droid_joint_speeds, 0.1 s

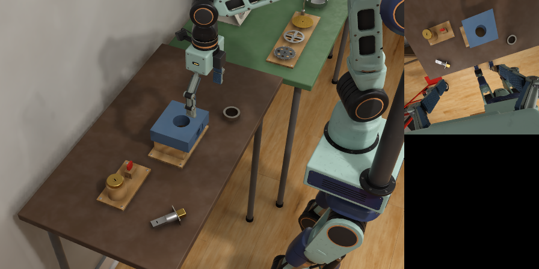R joints -37 6 -14 108 2 66 22, 400 166 312, 0 0 -100, 0 -100 0, 138. Torso joints 435. Base. Camera -108 1127 1299, 33 -61 -72, -88 -47 0

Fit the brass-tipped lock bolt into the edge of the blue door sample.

[0.02, -0.01, -0.01, 0.01, 0.01, 0.00, -0.03, 0.00, 0.000, -0.009, 0.107, 0.00]
